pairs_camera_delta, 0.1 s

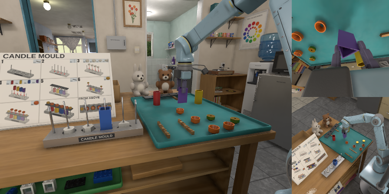R 169 -31 644, 1 97 25, -22 -24 94, 40. Base. Camera 232, -1 -97 -25

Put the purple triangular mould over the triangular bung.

position x=-42 y=-11 z=-41 rotation rx=-0.1 ry=+0.0 rz=+0.0 grip=-6 | base forward=+0 left=+0 turn_left=+0.0
